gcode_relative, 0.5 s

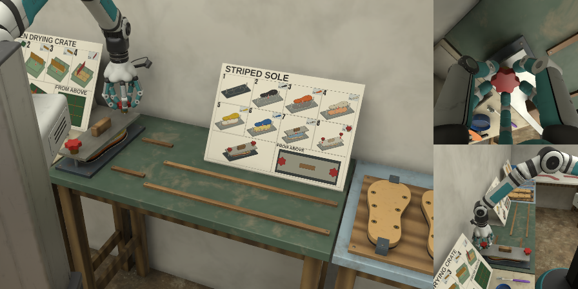R 717 -107 100, 0 0 -100, -93 37 0, 46, tips 0 -30 147, 29 -10 147, 18 25 147, -19 25 147, -30 -9 147. Base. Camera -644 -378 767, 85 -3 -52, -2 -100 1

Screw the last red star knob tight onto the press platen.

G91 G1 X-0.2 Y-0.4 Z-0.4 A-0.1 B0.0 C-18.1 S25.2
M100 (thumb) 0.0 3.5 -1.4
M100 (index) -5.2 1.0 -2.1
M100 (middle) -2.9 -3.4 -1.3
M100 (ring) 2.3 -3.6 -1.6
M100 (little) 5.3 0.9 -2.1
